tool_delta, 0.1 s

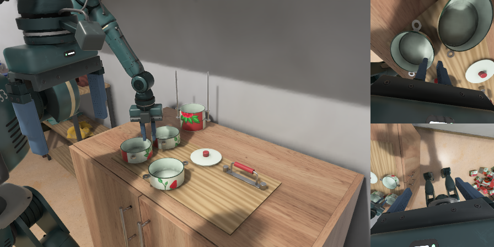R -171 170 361, 0 100 0, -41 0 -91, 110. L -147 467 879, 1 100 1, 100 -1 1, 24. Base. Camera 553, -1 43 90, 100 3 0

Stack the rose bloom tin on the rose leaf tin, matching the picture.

L499501503500500500500 B500500500
